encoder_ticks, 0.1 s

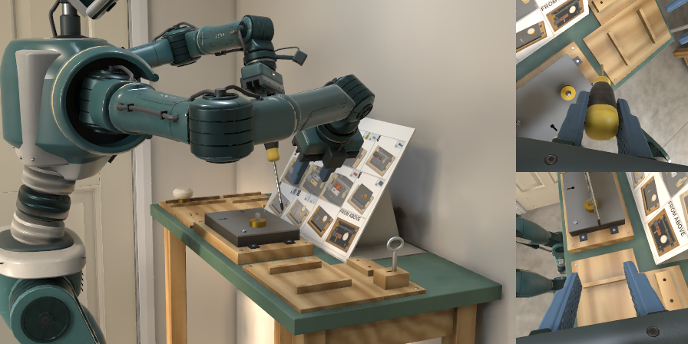R joints 82 77 -79 106 -53 74 114, 409 -259 192, 0 67 -74, 100 1 0, 48. L joints 103 18 -85 97 -72 75 33, 412 -63 255, -2 -39 -92, -72 -63 28, 29. Torso joints 430. Base. Camera -223 -1515 477, 38 90 -20, 92 -39 0
2984,2925,1144,3259,1444,2886,3348,48,3216,2257,1079,3149,1231,2897,2423,29,430,0,0,2048

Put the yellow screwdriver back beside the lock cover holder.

2984,2925,1144,3259,1444,2886,3347,48,3191,2216,1065,3122,1228,2782,2671,1,430,0,0,2048
